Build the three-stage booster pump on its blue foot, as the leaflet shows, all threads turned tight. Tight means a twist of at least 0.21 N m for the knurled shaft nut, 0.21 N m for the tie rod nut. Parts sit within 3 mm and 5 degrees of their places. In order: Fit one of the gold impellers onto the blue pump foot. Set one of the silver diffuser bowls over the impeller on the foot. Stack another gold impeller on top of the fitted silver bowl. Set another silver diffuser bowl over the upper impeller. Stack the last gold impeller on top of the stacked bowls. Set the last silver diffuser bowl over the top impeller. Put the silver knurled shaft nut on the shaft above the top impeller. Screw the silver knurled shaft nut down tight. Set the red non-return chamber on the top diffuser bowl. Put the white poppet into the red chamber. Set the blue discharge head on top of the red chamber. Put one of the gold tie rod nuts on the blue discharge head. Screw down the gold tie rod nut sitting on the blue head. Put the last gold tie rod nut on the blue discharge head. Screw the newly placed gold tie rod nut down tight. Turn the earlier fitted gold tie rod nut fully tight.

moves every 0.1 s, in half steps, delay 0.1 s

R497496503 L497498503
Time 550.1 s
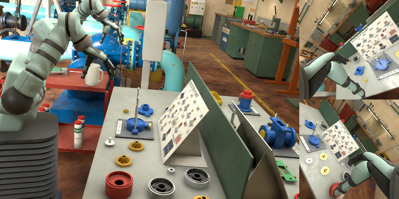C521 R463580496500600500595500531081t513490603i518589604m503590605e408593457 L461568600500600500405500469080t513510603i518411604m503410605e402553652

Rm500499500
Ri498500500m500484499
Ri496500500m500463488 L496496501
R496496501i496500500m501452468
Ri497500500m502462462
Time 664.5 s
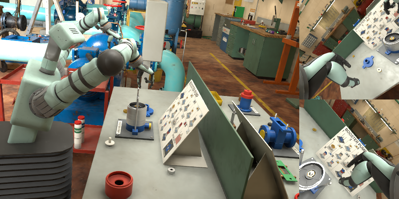C521 R508610566500600504599499513024t513514605i513565606m506536562e474565486 L460587648500600500401500488025t513487605i513435606m505464563e387582683

R538548417497522500500
R538548417498522501500
R538548417500522500500e496526457
R538548417497522500500
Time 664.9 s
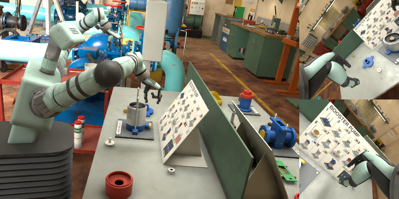C521 R517621548500600503600500496024t513514605i513565606m506536562e474572474 L460587648500600500401500488025t513487605i513435606m505464563e387582683

R538548417497522500500
R540548416499522498500
R540548416497520500500
R538548417497520500500
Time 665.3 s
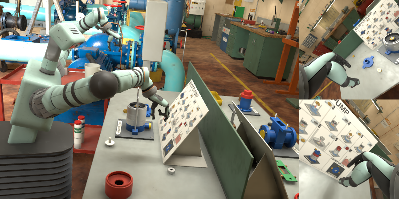C521 R526633529500600502598500479024t513514605i513565606m506536562e472578464 L460587648500600500401500488025t513487605i513435606m505464563e387582683

R538548417497522500500
R539546419499522498500
R538548420499522498500
R533554429498518501500
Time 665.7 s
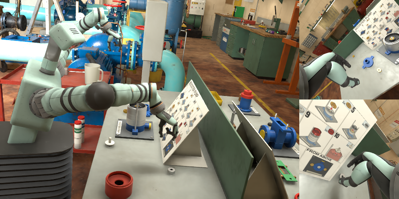C521 R534643513500600501594500466024t513514605i513565606m506536562e471585458 L460587648500600500401500488025t513487605i513435606m505464563e387582683

R527558442498514501500
R515550465499510498500
R504538486e511510507
R500520497e509500511
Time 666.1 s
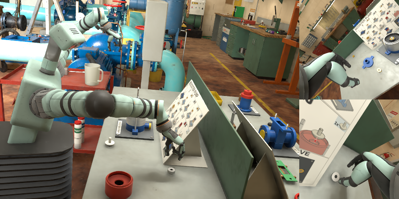C521 R542657498499600500588500453024t513514605i513565606m506536562e471590456 L461587648500600500401500488025t513487605i513435606m505464563e387582683

Re505500506
hold
R497496500
hold
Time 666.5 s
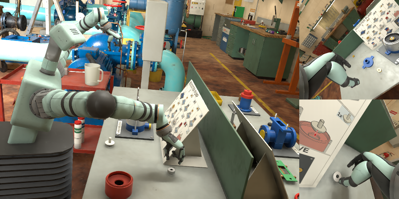C521 R542660497500600500588500453024t513514605i513565606m506536562e472590456 L460587648500600500401500488025t513487605i513435606m505464563e387582683

hold
R497496503
hold
hold
hold
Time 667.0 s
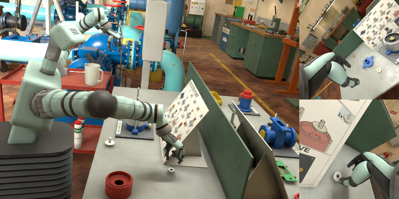C521 R542660498500600500588500453024t513514605i513565606m506536562e472590456 L460587648500600500401500488025t513487605i513435606m505464563e387582683

R494520499t500497500i500502500
R493540498
R494544499i500502500
R496538501
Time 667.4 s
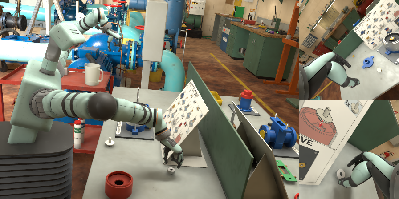C521 R541666497500600500588500453027t513512605i513566606m506536562e473592457 L460587648500600500401500488025t513487605i513435606m505464563e387582683

R497528500502502499500
R497518497
R497506500500500500500
R497500500
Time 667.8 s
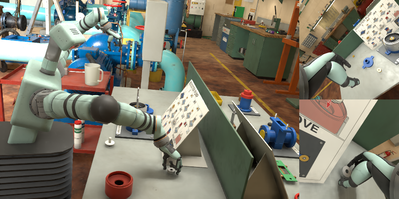C521 R541672497500600500588500452027t513511605i513567606m506536562e475595458 L460587648500600500401500488025t513487605i513435606m505464563e387582683

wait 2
Rt500504500i500497500
Rt500506500i500495500
Ri500495500
Rt500505500i500494500
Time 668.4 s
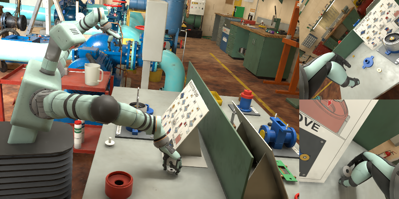C521 R541672497500600500588500453022t513515605i513564606m506536562e475595458 L460587648500600500401500488025t513487605i513435606m505464563e387582683

Rt500505500i500494500
Rt500505500i500494500
Rt500505500i500494500
Rt500503499i500496499
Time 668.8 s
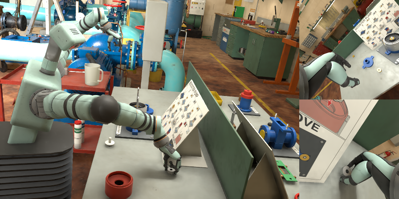C521 R541672497500600500588500453015t513519605i513558606m506536562e475595458 L460587648500600500401500488025t513487605i513435606m505464563e387582683

Rt501508498i501492498m500500499
Rt501513496i502487496m500500497
Rt501515496i502486496
Rt501515496i502485496m500500497
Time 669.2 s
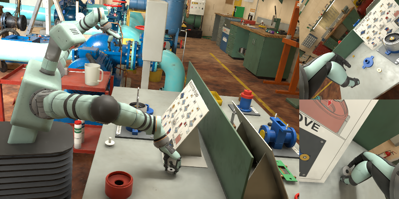C521 R541672497500600500588500453014t513520604i513557605m506536560e475595458 L460587648500600500401500488025t513487605i513435606m505464563e387582683

Rm500500497
hold
Rm500500497
R497492500
R497470500
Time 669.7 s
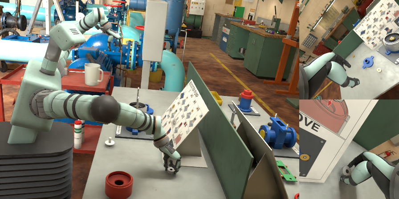C521 R541672497500600500588500453013t513521604i513557606m506536557e475595458 L460587648500600500401500488025t513487605i513435606m505464563e387582683

R498444501m500500498
R500418500
R497398500e481466495
R496388501m500501499
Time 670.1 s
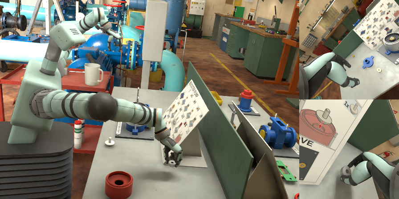C521 R541661498500600500588500453013t513521604i513557606m506536554e472591456 L460587648500600500401500488025t513487605i513435606m505464563e387582683

R494388508500496500500
R489392522500492500500
R482398538500488500500
R472412557498480501500
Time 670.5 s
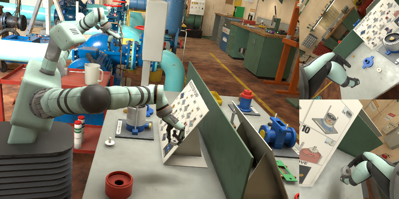C521 R540640499500600501589500455014t513521604i513557606m506537553e467585455 L460587648500600500401500488025t513487605i513435606m505464563e387582683

R463426572498474501500
R458444584500472500500
R454458592500470500500e509470534
R452466593500468500500
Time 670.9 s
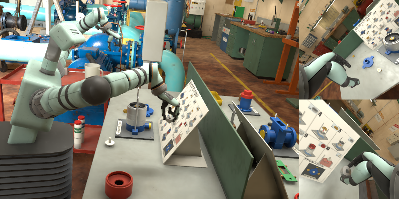C521 R534622513500600500595500470014t513521604i513557606m506537553e468579459 L460587648500600500401500488025t513487605i513435606m505464563e387582683

R451470595501466502500
R452474596503466500500
R452474596503466500500
R451472595501466502500
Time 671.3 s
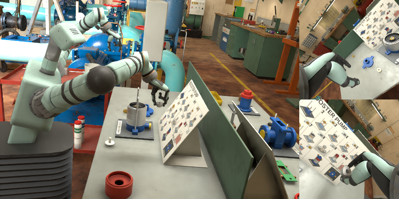C521 R522615537500600500600500498014t513521604i513557606m506537553e470573467 L460587648500600500401500488025t513487605i513435606m505464563e387582683

R451472595500466500500
R452472596503466500500
R452474596503466500500
R452486593500466500500e512486565
